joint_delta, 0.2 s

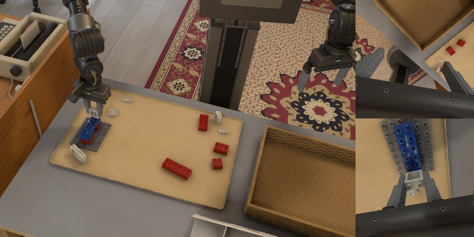R joints 97 64 -117 94 -69 2 -45, 465 -516 86, 0 0 -100, -27 -96 0, 31. L joints 138 11 -139 102 -44 40 -166, 527 161 333, 0 0 -100, 31 -95 0, 110. Torso joints 754. Camera 1373 -275 1087, -67 3 -74, -3 100 7

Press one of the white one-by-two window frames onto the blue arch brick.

R496499500498504499499488
